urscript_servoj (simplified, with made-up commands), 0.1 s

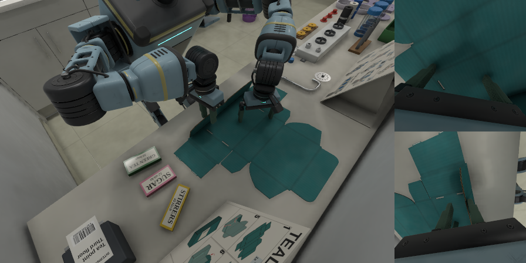R joints 141 35 -99 116 -86 83 -8, 476 -122 83, 13 0 -99, -99 3 -13, 35. L joints 139 12 -114 80 -73 72 -155, 571 42 15, 1 0 -100, -62 -79 0, 110. Torso joints 267. Base. Camera 773 -435 595, -45 38 -81, 70 71 -5
right: servoj([2.4555, 0.6116, -1.7313, 2.0309, -1.5072, 1.4457, -0.1341])
right: rq_move(175)
left: servoj([2.4293, 0.2029, -1.9923, 1.4011, -1.2667, 1.2488, -2.7048])
left: rq_move(1)
set_torso([0.267])
set_base([0.000, 0.000, 0.0000])

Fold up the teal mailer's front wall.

right: servoj([2.5144, 0.7145, -1.7274, 2.2012, -1.4409, 1.4666, -0.0741])
right: rq_move(186)
left: servoj([2.4114, 0.1928, -2.0146, 1.3971, -1.2759, 1.2297, -2.7160])
left: rq_move(0)
set_torso([0.265])
set_base([0.000, 0.000, 0.0001])
